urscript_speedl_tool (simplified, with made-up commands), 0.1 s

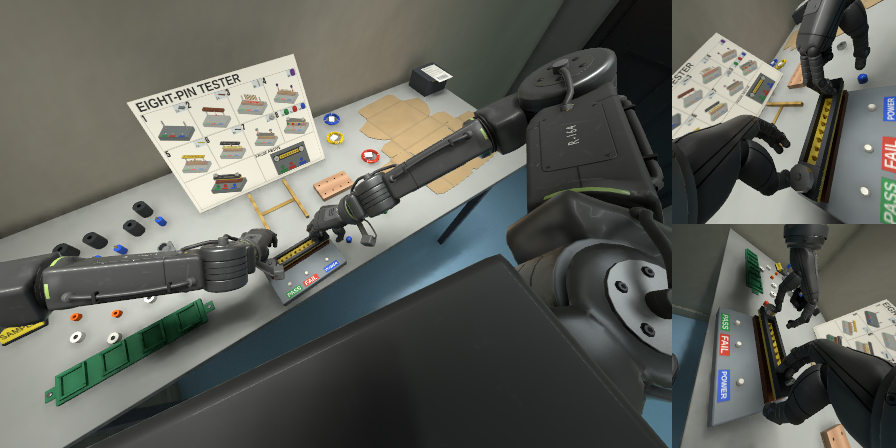R -21 548 285, -2 100 0, -99 -2 10, 40, tips 13 12 104, 20 65 105, 5 65 105, -8 34 55, -18 33 50. L -159 544 238, 0 100 0, -4 0 -100, 26, tips 3 -28 101, 20 -67 106, 6 -67 105, -8 -34 55, -18 -33 49. Base. Camera 1433, 0 86 51, 100 0 0

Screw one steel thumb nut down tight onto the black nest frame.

right: speedl(in_tool([0.000, 0.000, 0.000, 0.00, 0.00, 0.00]), a=5)
right: rq_move(117)
right: set_thumb([0.000, 0.000, 0.000])
right: set_index([0.000, 0.000, 0.000])
right: set_middle([0.000, 0.000, 0.000])
right: set_ring([0.000, 0.000, 0.000])
right: set_little([0.000, 0.000, 0.000])
left: speedl(in_tool([0.000, 0.000, 0.000, 0.00, 0.00, 0.00]), a=5)
left: rq_move(126)
left: set_thumb([0.027, 0.023, -0.009])
left: set_index([0.000, 0.000, 0.000])
left: set_middle([0.000, 0.000, 0.000])
left: set_ring([0.000, 0.000, 0.000])
left: set_little([0.000, 0.000, 0.000])
set_base([0.000, 0.000, 0.00])
